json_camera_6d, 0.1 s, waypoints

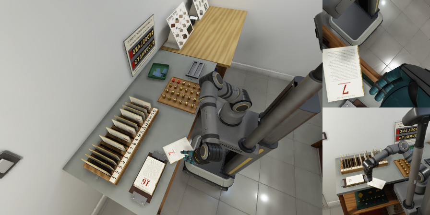R 113 230 737, -68 2 73, 52 71 47, 22, tips 13 22 105, 17 57 105, 3 56 105. Base. Camera 887, -4 -59 -81
{"arm": {"position": [0.113, 0.230, 0.737], "rotation": [0.508, -0.705, 0.495, 0.524, 0.709, 0.473], "gripper": 0.022, "thumb": [0.013, 0.022, 0.105], "index": [0.017, 0.057, 0.105], "middle": [0.003, 0.056, 0.105]}, "base": [0.000, 0.000, 0.000]}

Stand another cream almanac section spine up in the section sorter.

{"arm": {"position": [0.113, 0.230, 0.736], "rotation": [0.506, -0.705, 0.497, 0.524, 0.709, 0.472], "gripper": 0.023, "thumb": [0.012, 0.021, 0.104], "index": [0.017, 0.057, 0.105], "middle": [0.003, 0.057, 0.105]}, "base": [0.001, -0.021, -0.001]}
